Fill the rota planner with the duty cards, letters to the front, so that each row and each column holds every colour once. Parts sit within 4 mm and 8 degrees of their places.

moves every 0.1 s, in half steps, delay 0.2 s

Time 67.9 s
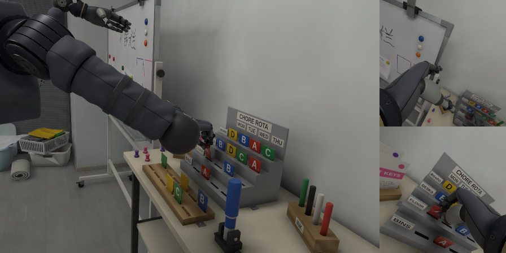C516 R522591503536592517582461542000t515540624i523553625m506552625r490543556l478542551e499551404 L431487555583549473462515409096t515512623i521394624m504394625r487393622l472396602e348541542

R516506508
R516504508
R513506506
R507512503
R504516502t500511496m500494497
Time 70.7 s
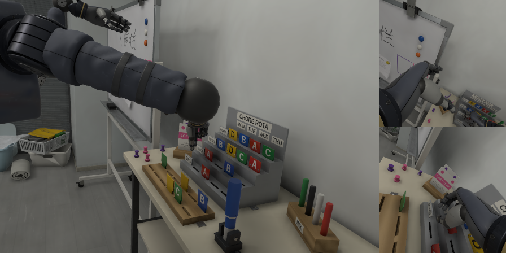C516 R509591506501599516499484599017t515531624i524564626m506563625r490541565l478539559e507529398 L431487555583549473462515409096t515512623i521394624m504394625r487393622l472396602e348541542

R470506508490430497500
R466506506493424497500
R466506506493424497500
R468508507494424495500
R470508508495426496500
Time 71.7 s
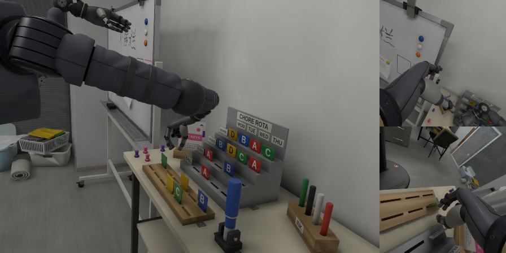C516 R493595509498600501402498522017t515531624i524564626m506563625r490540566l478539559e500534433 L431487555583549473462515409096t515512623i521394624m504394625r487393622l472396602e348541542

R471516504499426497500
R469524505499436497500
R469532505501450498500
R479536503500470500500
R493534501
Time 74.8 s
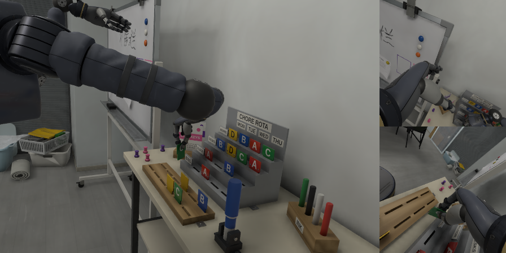C516 R502589501496600504433494574000t514539624i523551626m507553625r490541557l479540552e507530405 L431487555583549473461515409096t515512623i521394624m504394625r487393622l472396602e348541542

R531490482510574503500
R528490482510568503500r499501499l500501499
R526492483510564503500
R525492485511560501500e490506460
R522494486511560501500e484532464
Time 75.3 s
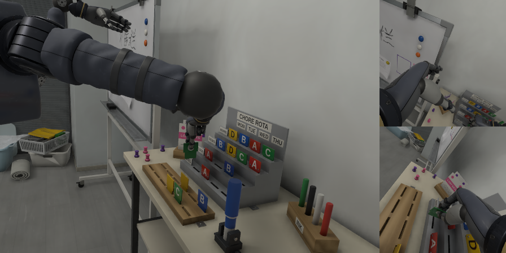C516 R510587496499599515493485599000t514539624i523550626m507553625r490542556l478542551e507525387 L431487555583549473461515409096t515512623i521394624m504394625r487393622l472396602e348541542

R526496483510562498500e482542472
R530496483512568494500
R532494484512572493500
R531494486513574491500
R534496485512574488500
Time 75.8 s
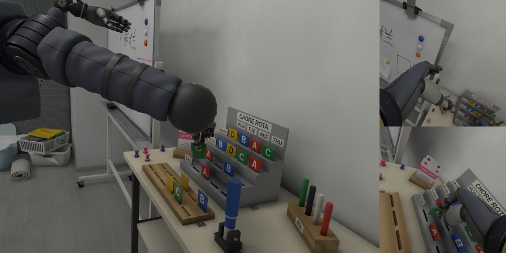C516 R517586492512597522547475585000t514539624i523550626m507553625r490542556l478542551e503534381 L431487555583549473461515409096t515512623i521394624m504394625r487393622l472396602e348541542

R538500485511572485500
R540508486509560486500
R533516491503536493500
R524520496500516496500
R512512499499506497500
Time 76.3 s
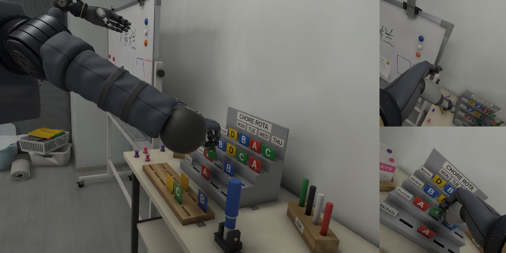C516 R527586488534592518583462541000t514539624i523550626m507553625r490542556l478542551e500546388 L431487555583549473462515409096t515512623i521394624m504394625r487393622l472396602e348541542

hold
hold
R500502500504506502500
R503504499507510503500e500500504
R503506499509512504500
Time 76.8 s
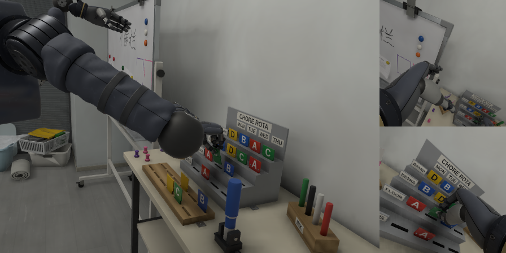C516 R530588488536592517584461537000t514539624i523550626m507553625r490542556l478542551e499547389 L431487555583549473462515409096t515512623i521394624m504394625r487393622l472396602e348541542

R501504498507510503500
R498508499
R500508500502502501500
R500514500
R502516501t503512496i499494498r500501500
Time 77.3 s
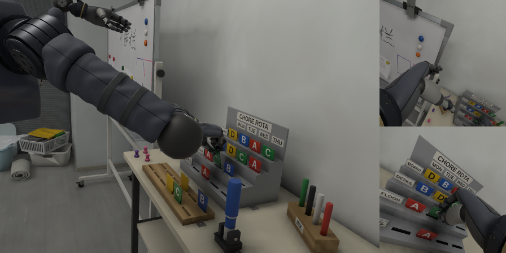C516 R530589488534592519588461529000t514539624i523550626m507553625r490542556l478542551e499548390 L431487555583549473462515409096t515512623i521394624m504394625r487393622l472396602e348541542

R507512503
R513506506
R513504506
R511508505
R507512503
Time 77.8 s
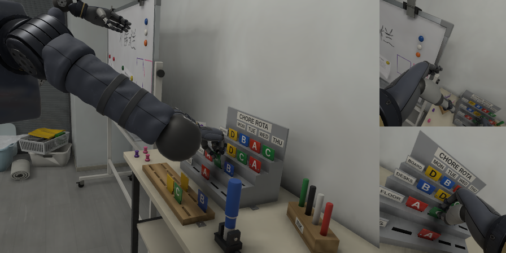C516 R532592488534592520588461528000t515538624i524550626m507553625r490543556l478542551e498549391 L431487555583549473462515409096t515512623i521394624m504394625r487393622l472396602e348541542

R504516502
R500516500
R500512500
R498508499
hold
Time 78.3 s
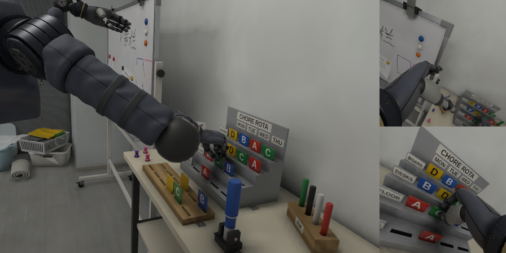C516 R533596489534592520588461528000t515539624i524551626m507553625r490543556l478542551e498550392 L431487555583549473462515409096t515512623i521394624m504394625r487393622l472396602e348541542

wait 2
Rt501506499i499496499m499497499
R496502498t499500500i500501500m500499500
R495500497t500499500i500501500m500501500
R495498497t500497499i500504500m500503499
R495484497t500496500i500503500m500504499
R491468496499494502500t500492500i500510499m500508500r500499502l500499501
